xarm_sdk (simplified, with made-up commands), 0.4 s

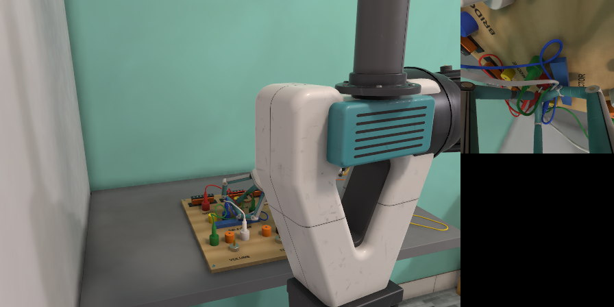R 552 -80 31, 55 42 -72, -60 80 0, 5, tips 0 -12 165, 3 5 166, -6 5 165. Base. Camera -316 320 516, 86 -40 -31, -43 -90 -1
arm.set_servo_cartesian([551.7, -80.4, 31.2, -180.0, 44.0, -142.9])
arm.set_gripper_position(22)
arm.move_thumb(0.0, -12.1, 165.0)
arm.move_index(3.2, 5.3, 165.6)
arm.move_middle(-5.6, 5.4, 165.3)
base.move(0.0, 0.0, 0.0)

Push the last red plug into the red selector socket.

arm.set_servo_cartesian([548.6, -82.1, 30.0, -180.0, 43.9, -142.9])
arm.set_gripper_position(13)
arm.move_thumb(0.0, 2.7, 157.0)
arm.move_index(-10.0, -5.7, 155.3)
arm.move_middle(7.8, -5.1, 155.2)
base.move(-0.1, 0.1, 0.0)
